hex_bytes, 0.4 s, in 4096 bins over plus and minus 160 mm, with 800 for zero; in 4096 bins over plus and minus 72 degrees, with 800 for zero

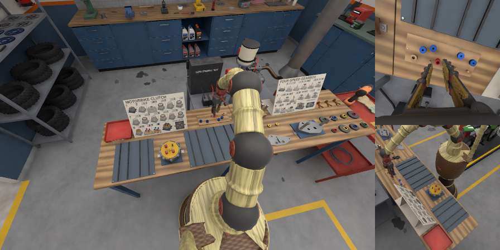R 231 860 711, 0 100 0, -88 0 -48, 28. Base. Camera 926, 0 83 56, 100 0 0

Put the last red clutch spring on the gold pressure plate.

8067FE82C800800800C93800800800
